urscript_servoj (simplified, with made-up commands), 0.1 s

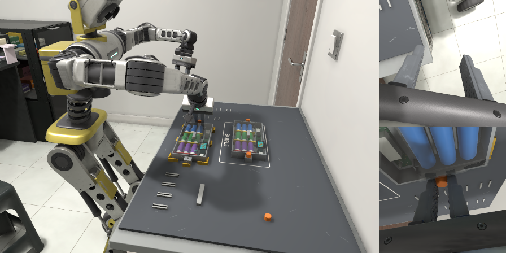R joints 99 32 -114 104 -75 39 -21, 430 -4 45, 5 53 -85, -99 10 1, 14. L joints 85 82 -83 118 -72 92 -88, 320 310 97, -18 -25 -95, -82 57 0, 49. Torso joints 383. Base. Camera 460 -992 516, -6 89 -45, 100 8 1
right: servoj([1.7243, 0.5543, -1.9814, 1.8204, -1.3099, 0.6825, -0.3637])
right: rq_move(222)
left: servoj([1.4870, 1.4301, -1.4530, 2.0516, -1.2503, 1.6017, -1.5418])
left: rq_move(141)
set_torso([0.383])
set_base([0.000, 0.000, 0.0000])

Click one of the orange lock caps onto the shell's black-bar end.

right: servoj([1.7031, 0.5457, -1.9893, 1.8058, -1.3211, 0.6709, -0.3689])
right: rq_move(255)
left: servoj([1.4861, 1.4264, -1.4538, 2.0456, -1.2501, 1.6026, -1.5440])
set_base([0.000, 0.000, 0.0001])
